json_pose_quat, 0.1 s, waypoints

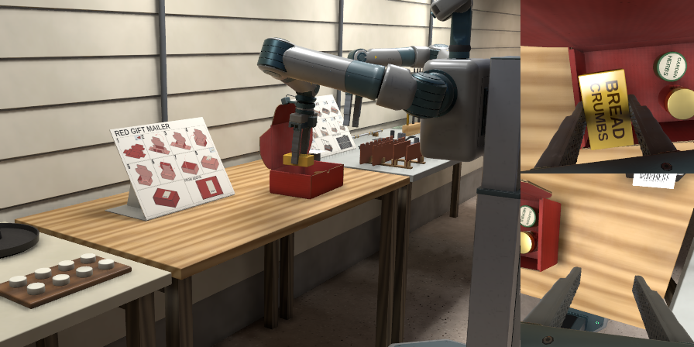R 562 -310 212, 0 17 -98, 1 -98 -17, 72. L 574 69 125, 10 1 -99, 8 -100 0, 54. Base. Camera -546 1949 534, 55 -81 -21, -83 -57 0
{"right": {"position": [0.562, -0.310, 0.212], "rotation": [0.088, -0.996, -0.005, -0.001], "gripper": 0.072}, "left": {"position": [0.574, 0.069, 0.125], "rotation": [0.004, -0.998, -0.039, -0.051], "gripper": 0.054}, "base": [0.000, 0.000, 0.000]}

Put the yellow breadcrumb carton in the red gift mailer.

{"right": {"rotation": [0.089, -0.996, -0.011, -0.002]}, "left": {"position": [0.573, 0.051, 0.123], "rotation": [0.000, -0.999, -0.008, -0.053], "gripper": 0.052}, "base": [0.001, 0.000, 0.000]}
